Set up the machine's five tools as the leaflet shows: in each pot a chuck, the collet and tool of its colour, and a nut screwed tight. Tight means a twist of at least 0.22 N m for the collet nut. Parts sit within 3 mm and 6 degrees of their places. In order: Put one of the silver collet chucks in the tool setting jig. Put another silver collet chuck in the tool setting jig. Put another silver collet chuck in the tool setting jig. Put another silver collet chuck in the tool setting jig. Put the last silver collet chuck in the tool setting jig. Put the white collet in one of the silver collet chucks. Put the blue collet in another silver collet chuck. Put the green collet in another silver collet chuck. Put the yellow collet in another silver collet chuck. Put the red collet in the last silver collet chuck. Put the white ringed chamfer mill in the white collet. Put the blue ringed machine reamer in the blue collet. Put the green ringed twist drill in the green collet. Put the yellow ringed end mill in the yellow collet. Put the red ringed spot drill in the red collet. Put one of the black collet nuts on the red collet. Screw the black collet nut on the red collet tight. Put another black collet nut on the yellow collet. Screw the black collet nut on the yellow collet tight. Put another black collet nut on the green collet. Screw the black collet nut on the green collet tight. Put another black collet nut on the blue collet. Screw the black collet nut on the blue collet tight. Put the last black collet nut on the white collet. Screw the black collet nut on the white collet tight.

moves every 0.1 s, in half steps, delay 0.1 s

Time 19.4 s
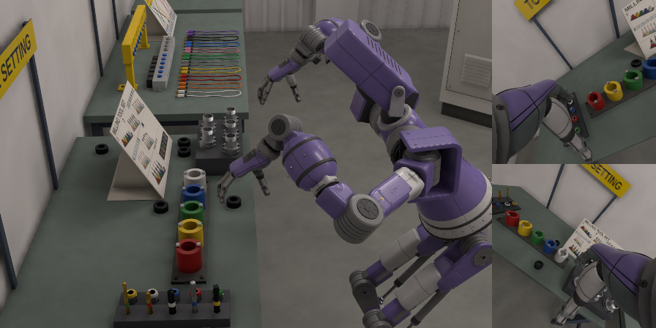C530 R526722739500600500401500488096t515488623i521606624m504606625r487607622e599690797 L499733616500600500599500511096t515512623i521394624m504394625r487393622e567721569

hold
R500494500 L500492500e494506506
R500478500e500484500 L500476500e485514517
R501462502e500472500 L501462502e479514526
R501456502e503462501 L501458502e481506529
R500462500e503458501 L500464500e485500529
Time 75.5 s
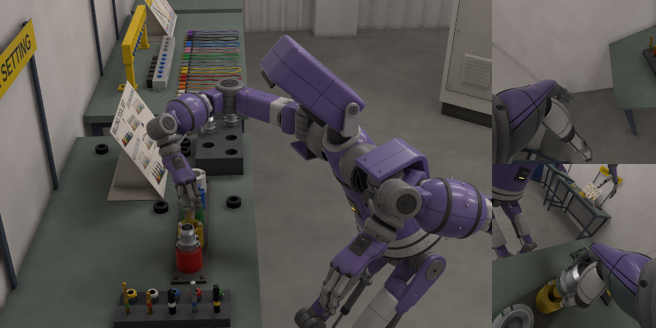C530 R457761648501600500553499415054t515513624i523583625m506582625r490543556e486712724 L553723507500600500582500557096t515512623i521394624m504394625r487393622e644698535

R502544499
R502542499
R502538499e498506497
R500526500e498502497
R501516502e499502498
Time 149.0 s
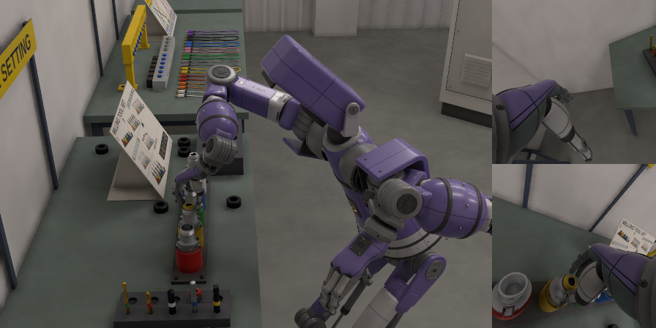C530 R458763648499600496411501545037t515521624i524572625m506574625r490541559e479696712 L554723507500600500582500557096t515512623i521394624m504394625r487393622e644698535

R500488500t500496500i500505500m500504500r500499506
R500466500
R503452482500498500500e501470487
R506450453500492500500t500498500e491462460
R509462425500486500500r500500501e481466434
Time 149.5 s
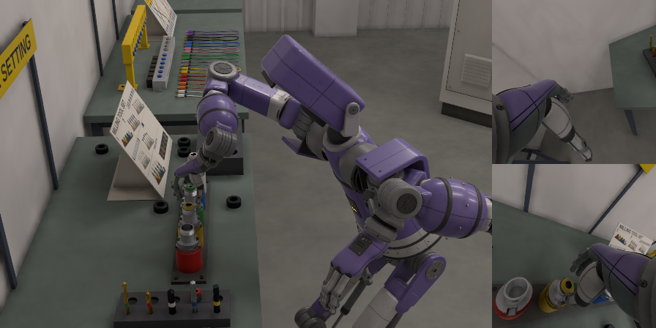C530 R458754644499600496410501543045t515517624i524577625m506578625r490540565e479691709 L554723507500600500582500557096t515512623i521394624m504394625r487393622e644698535

R510478405502482499500e475472416
R513496399502480499500e475482406
R515506398500478500500e480492406
R514516396500476500500e483502404
R512522397500476500500e488506408
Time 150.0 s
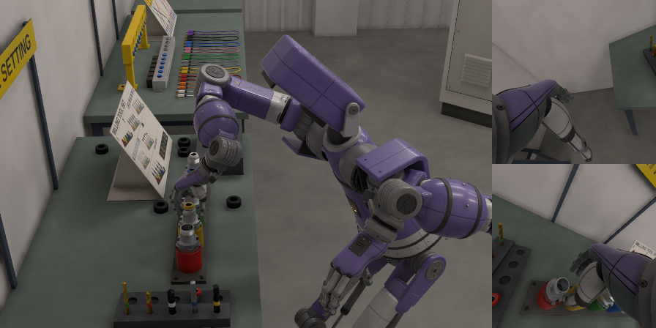C530 R462753617500600498403501525046t515516624i524577625m506578625r490540566e473687684 L554723507500600500582500557096t515512623i521394624m504394625r487393622e644698535

R512532404500476500500e492512414
R513544409500476500500
R511556414501478502500
R510570422501480502500
R507578441500480500500e499546443
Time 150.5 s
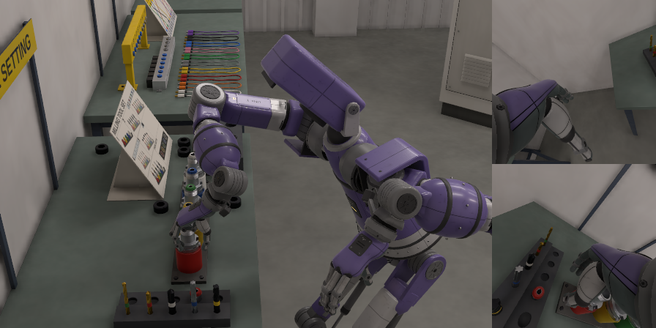C530 R465766593500600500400500505046t515516624i524577625m506578625r490540566e472694661 L554723507500600500582500557096t515512623i521394624m504394625r487393622e644698535

R504582462498482501500e501546461
R501572480498488501500e499540477
R500556493
R499530498498498501500
R498514501
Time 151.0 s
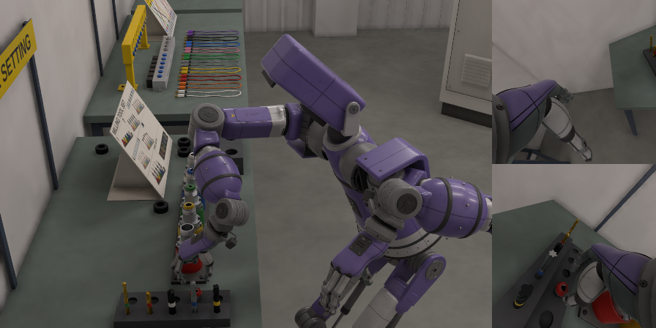C530 R466782587500600500400500495046t515516624i524577625m506578625r490540566e472703655 L554723507500600500582500557096t515512623i521394624m504394625r487393622e644698535

hold
hold
hold
hold
R502512499t500501500i500499500m500499500
R502526499502498499500t500505500i500497500m500498500r500500499
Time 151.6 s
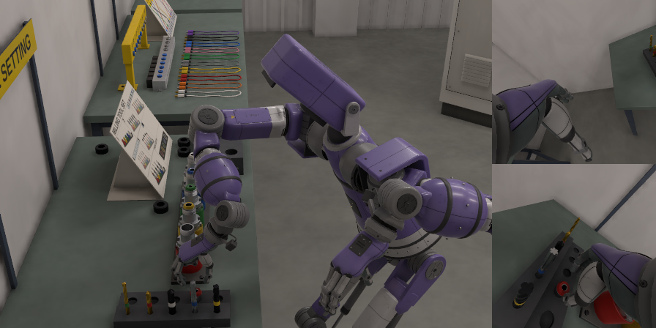C530 R466784587500600499400500495046t515516624i524577625m506578625r490540566e472704655 L554723507500600500582500557096t515512623i521394624m504394625r487393622e644698535

R502536499t500502500r499500500
R500538500t500502500i500499500r499500500
R501534502t500506499i500497499m500497499r500500499
R501526502t500504500i500495500m500495500r501500500e502512492
R500514500t500504500
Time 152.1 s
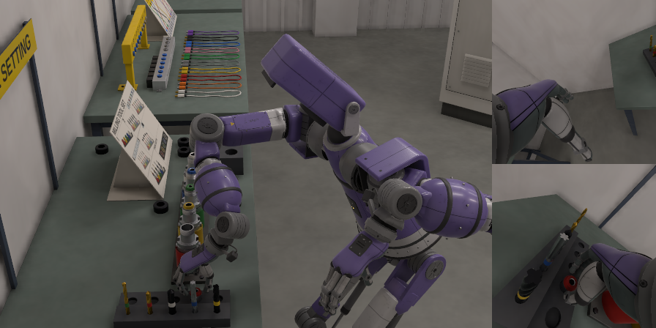C530 R466792587501600500400501494035t515523624i524572625m506573625r490540565e472710653 L554723507500600500582500557096t515512623i521394624m504394625r487393622e644698535

Rt500503500i500496500m500496500r500500501
Rt500503500i500495500m500496500
Rt499503500i500495500m500496500
Rt499499500i500495500m500496500
Ri500501500m500496500
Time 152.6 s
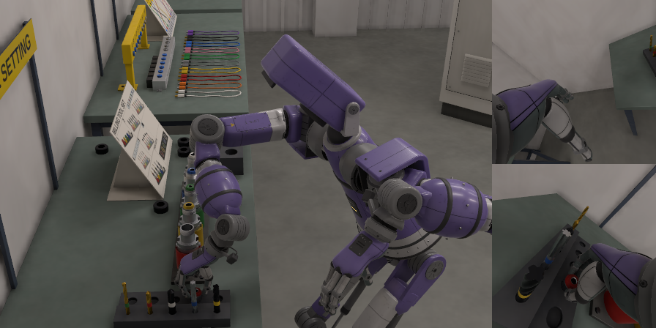C530 R466793587501600500400501494028t515524624i524567626m506568625r490540566e472710653 L554723507500600500582500557096t515512623i521394624m504394625r487393622e644698535

Rt500502500i500498500m501500500
Rt501509498i499497499m500499499r500500499
Rt501513497i499493498m500497498r500500497
Rt501511498i499495499m500497499
Rt501509498i499494499m500496499r500500497
R500500500t501509498r500500497
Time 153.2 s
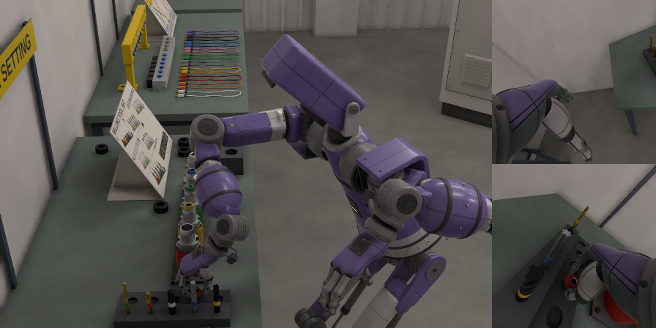C530 R466793587501600500400501494026t515526624i524567626m506567625r490540563e472710653 L554723507500600500582500557096t515512623i521394624m504394625r487393622e644698535

hold
Rt501510498i499494498r500500497
R500496500r500501497
R500478500t501511498
R498456501r500501497
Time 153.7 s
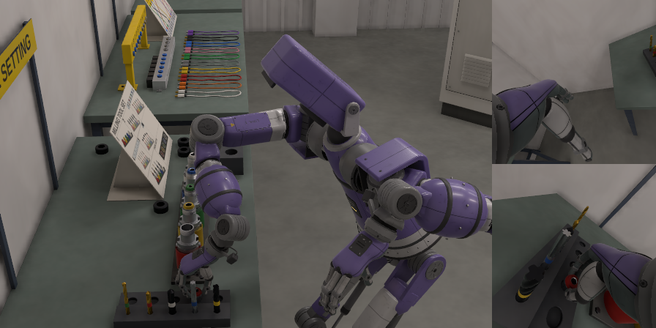C530 R466792587501600500400501494026t515526624i524566625m506567625r490541559e472709653 L554723507500600500582500557096t515512623i521394624m504394625r487393622e644698535

R498430508t502512497i499493498m500495498
R496410519r500501498e497440535
R494406535t502513497e500432548
R489408550r500502499
R488418563t501513497
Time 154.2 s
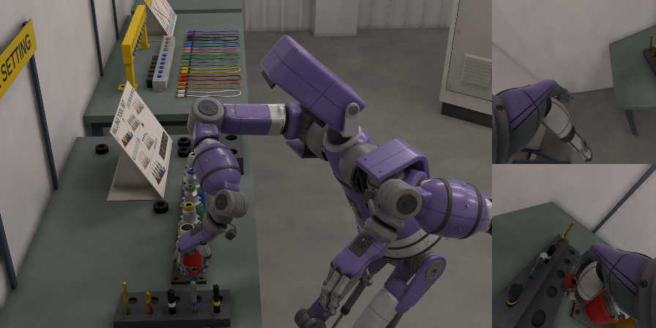C530 R465772593500600500400500494025t515526624i524566625m506567625r490542556e472695664 L554723507500600500582500557096t515512623i521394624m504394625r487393622e644698535

R486426574
R484436582e510464593
R483444587e516470599
R483462585e518486595
R484478579e520496587
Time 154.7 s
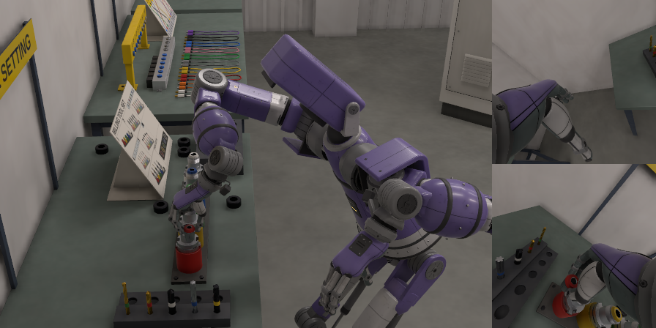C530 R461754613500600500400500494025t515526624i524566625m506567625r490544555e474686690 L554723507500600500582500557096t515512623i521394624m504394625r487393622e644698535

R488498555e513506561
R496516527
R498516508
hold
hold
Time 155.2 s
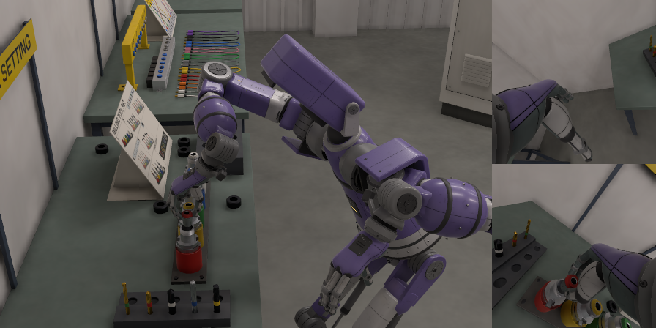C530 R459755624501600500400501494025t515526624i524566625m506567625r490544555e476688698 L554723507500600500582500557096t515512623i521394624m504394625r487393622e644698535

hold
hold
R497502499498500501500
R497504499496500500500
R498514501496500500500
R500522500
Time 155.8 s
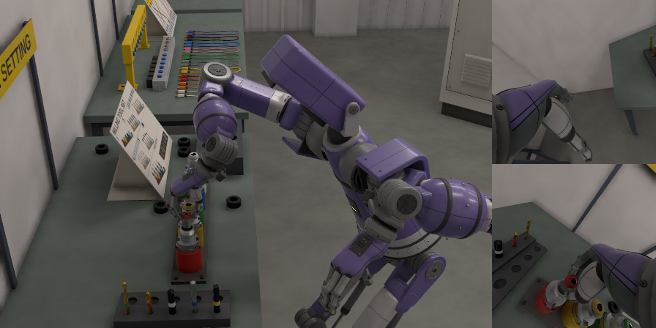C530 R458756623500600498400500494025t515526624i524566625m506567625r490544555e476690699 L554723507500600500582500557096t515512623i521394624m504394625r487393622e644698535

R500528500
R500524500
R500520500
R500516500
hold
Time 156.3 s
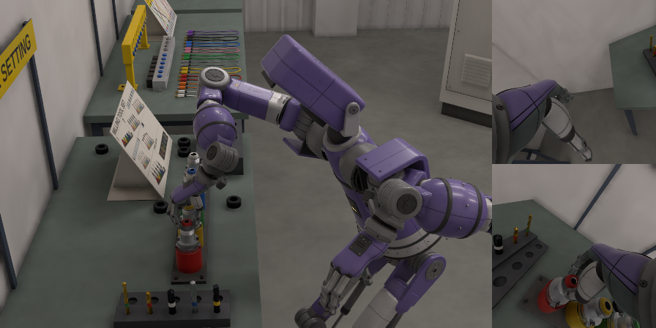C530 R458763623500600498400500494025t515526624i524566625m506567625r490544555e474693698 L554723507500600500582500557096t515512623i521394624m504394625r487393622e644698535

hold
hold
R500500500t500506498i500496499m500498499
Rt500499500i500499500m500499500
Ri500501500m500501500
Rt500499500i500502500m500502500
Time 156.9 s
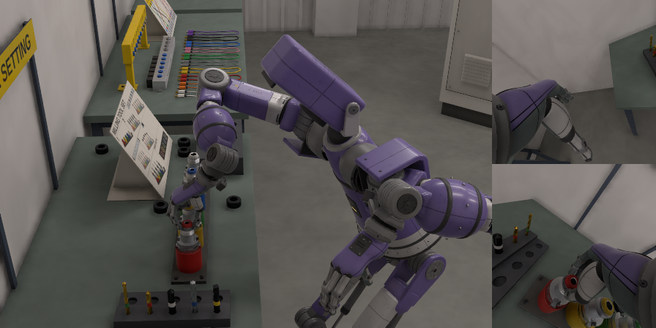C530 R458763623500600498400500494028t515524624i524567625m506567625r490544555e474693698 L554723507500600500582500557096t515512623i521394624m504394625r487393622e644698535

Rt500499500i500503500m500503500
Rt500498500i500504500m500504500
Rt500496500i500505500m500504500r500498504
Rt500497500m500503501r500497506
Rm500502501r500498507
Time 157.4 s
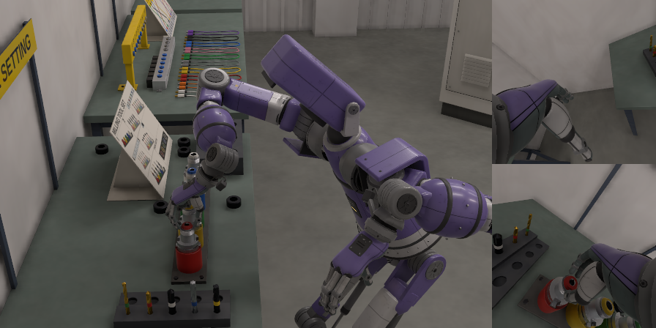C530 R458763623500600498400500494036t515521624i524573625m506572625r490542559e474693698 L554723507500600500582500557096t515512623i521394624m504394625r487393622e644698535

Rr500499506
Rr500499504
Rr500499503
R500486500t500502500i500499500m500499500
R500464500t500506499i499497499m500497499r500501500e508478505
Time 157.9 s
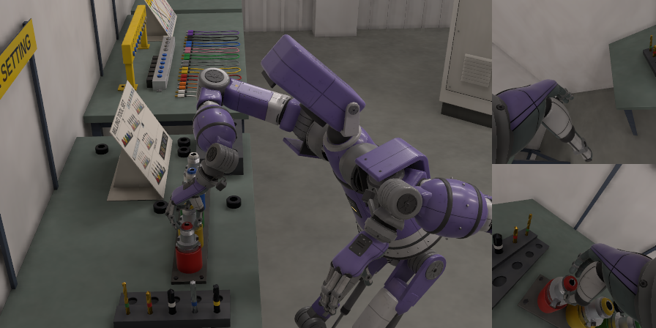C530 R458763623500600498400500494037t515520624i524573625m506573625r490540565e474693698 L554723507500600500582500557096t515512623i521394624m504394625r487393622e644698535

R500454488500490500500t500502500i500498500m500497500r500500501e509472503
R497458469500470500500t500502500m500498500r500500501e508476502
R495470451500454500500t500506499i500497500m500497499r500500499e502492496
R493482441500446500500t500500501i500499500m500499500r500500499e497500492
R494494442500444500500t500504499i499497499m500497499e495506489
